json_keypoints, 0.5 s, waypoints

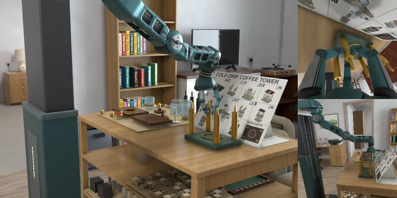R 608 102 938, -4 -28 -96, -9 -96 28, 19, tips 0 -17 151, 15 9 151, -16 9 152. Base. Camera -429 -1109 1273, 51 84 -18, 86 -52 -1
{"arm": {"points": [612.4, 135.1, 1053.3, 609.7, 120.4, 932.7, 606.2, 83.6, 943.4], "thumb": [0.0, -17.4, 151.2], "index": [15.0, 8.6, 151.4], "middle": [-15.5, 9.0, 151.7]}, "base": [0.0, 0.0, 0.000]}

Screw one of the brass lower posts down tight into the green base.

{"arm": {"points": [633.3, 123.6, 1053.5, 616.6, 108.2, 935.1, 600.2, 93.5, 941.6], "thumb": [0.0, -2.7, 144.3], "index": [-3.8, -3.2, 139.5], "middle": [4.0, -3.7, 139.2]}}
